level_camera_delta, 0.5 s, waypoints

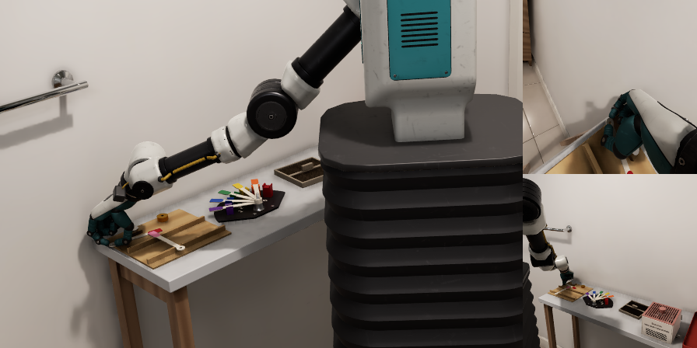R -398 839 1688, 0 100 0, -95 0 31, 5, tips 18 32 106, 18 61 108, 6 44 70, -10 40 62, -21 39 56. Base. Camera 840, -3 38 92, 100 9 0

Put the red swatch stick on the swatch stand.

R500492499500500500495t500502499i500496499m500500497r500500499l500501499 B500500501
